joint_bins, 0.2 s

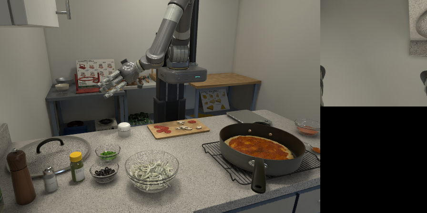R joints 9 28 -32 126 -91 54 33, 292 -477 1152, -38 -79 -48, 92 -38 -9, 152, tips 0 -93 176, 30 123 159, 0 90 178, -30 123 159. Torso joints 889. Base. Camera 1430 -557 1415, -90 28 -33, 30 95 0

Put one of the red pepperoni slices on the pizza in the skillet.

129 128 129 128 132 129 128 247 128 135 128 128 129 127 128 121 128 128 129 127 128 128 128 128
